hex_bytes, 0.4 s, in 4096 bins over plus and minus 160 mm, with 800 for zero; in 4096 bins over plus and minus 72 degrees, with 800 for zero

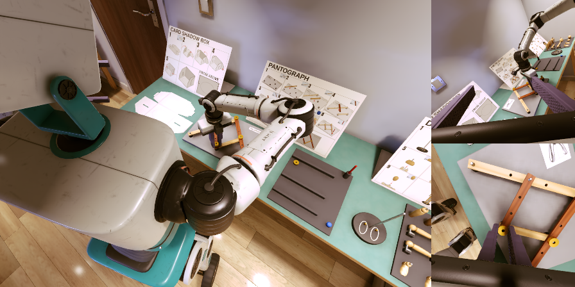R -30 770 529, 0 100 0, 90 0 43, 21. L -392 442 570, 96 19 19, 12 32 -94, 128. Base. Camera 835, -4 82 56, 100 4 0

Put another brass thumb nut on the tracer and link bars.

7FE7FE81D8017FF83DE53800800800800800800000800800800
